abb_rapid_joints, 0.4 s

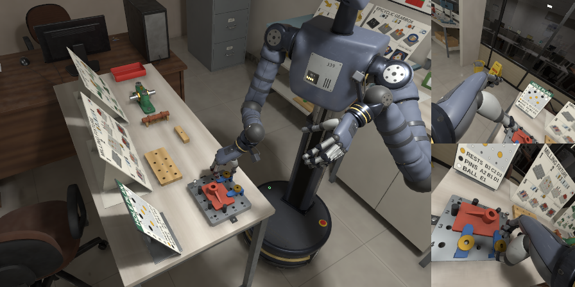R joints 18 5 -35 103 -22 -103 67, 501 -120 77, 0 0 -100, 77 -64 0, 38, tips 13 18 124, 24 71 126, 7 71 125, -10 40 65, -22 39 59. L joints 43 42 -18 137 40 -91 102, 516 165 437, 46 -69 -56, -84 -55 -1, 96, tips 15 12 123, 21 -106 124, 4 -106 125, -13 -107 122, -28 -104 102. Torso joints 820. Camera 1145 386 995, -56 -48 -68, -68 74 3
T_ROB_R: MoveAbsJ [17.6,5.3,-35.1,103.5,-21.6,-103.3,66.7], vmax, fine, tool0;
T_ROB_R: g_MoveTo 38.0;
T_ROB_R: Set_thumb [12.8,18.5,124.4];
T_ROB_R: Set_index [24.0,71.5,125.8];
T_ROB_R: Set_middle [6.6,71.5,125.4];
T_ROB_R: Set_ring [-9.9,40.4,65.5];
T_ROB_R: Set_little [-21.5,39.4,58.7];
T_ROB_L: MoveAbsJ [43.5,42.3,-17.7,136.7,40.2,-90.5,102.2], vmax, fine, tool0;
T_ROB_L: g_MoveTo 96.0;
T_ROB_L: Set_thumb [15.0,12.0,123.1];
T_ROB_L: Set_index [21.1,-105.6,124.2];
T_ROB_L: Set_middle [4.0,-106.2,125.3];
T_ROB_L: Set_ring [-12.6,-106.9,121.5];
T_ROB_L: Set_little [-28.1,-104.4,102.2];
Set_torso [820.2];

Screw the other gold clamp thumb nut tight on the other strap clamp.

T_ROB_R: MoveAbsJ [17.9,5.0,-34.9,102.7,-21.7,-103.0,66.6], vmax, fine, tool0;
T_ROB_R: g_MoveTo 21.8;
T_ROB_R: Set_thumb [18.9,29.7,122.9];
T_ROB_R: Set_index [24.0,71.4,125.8];
T_ROB_R: Set_little [-20.8,39.5,58.1];
T_ROB_L: MoveAbsJ [43.5,42.2,-17.8,136.5,40.1,-90.5,102.2], vmax, fine, tool0;
